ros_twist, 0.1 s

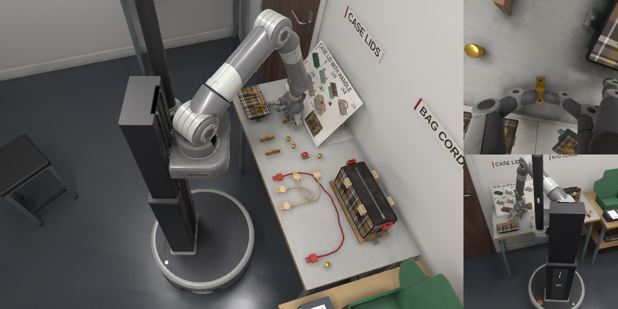R 450 386 836, -3 6 -100, -52 85 7, 9, tips 0 -18 158, 30 118 163, 0 14 160, -30 116 163. Base. Camera 189 -691 2164, -1 54 -84, 100 1 -1

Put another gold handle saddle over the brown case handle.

twist: {linear: {x: 0.000, y: 0.000, z: 0.000}, angular: {x: 0.00, y: 0.00, z: 0.00}}
gripper: {position: 0.000}
thumb: {thumb_x: 0.000, thumb_y: 0.000, thumb_z: 0.000}
index: {index_x: 0.000, index_y: 0.000, index_z: 0.000}
middle: {middle_x: 0.000, middle_y: 0.000, middle_z: 0.000}
ring: {ring_x: 0.000, ring_y: 0.000, ring_z: 0.000}
cmd_vel: {linear: {x: 0.000, y: 0.000}, angular: {z: 0.00}}
